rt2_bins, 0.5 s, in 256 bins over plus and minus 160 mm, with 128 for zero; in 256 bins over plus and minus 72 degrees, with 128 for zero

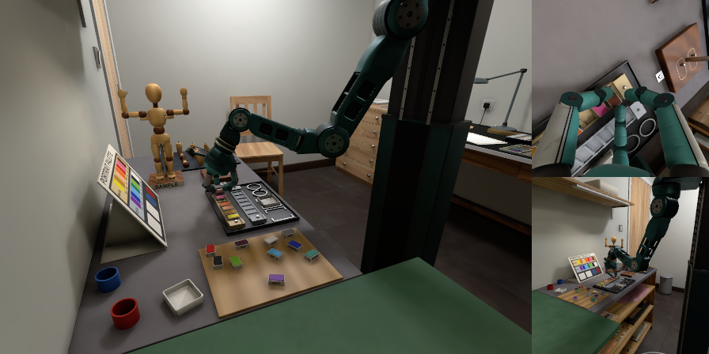R 469 -300 847, -8 -45 -89, -93 -29 23, 23, tips 0 -22 153, 14 8 151, -18 10 152. Base. Camera 795 501 1215, -50 -78 -37, -84 54 -1

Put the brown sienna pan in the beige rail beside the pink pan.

0 128 128 122 128 128 128 242 128 128 128 128 128 128 128 128 128 128 128 128
